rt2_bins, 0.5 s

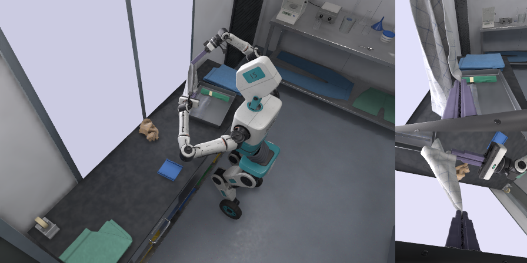R 549 8 511, 41 63 -66, -42 77 48, 2. L 495 52 288, 31 -88 -36, -94 -34 2, 2. Base. Camera -290 1231 1639, 33 -53 -78, -81 -58 6

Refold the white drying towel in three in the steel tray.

0 125 105 125 144 179 95 250 117 132 146 144 141 125 246 128 128 128
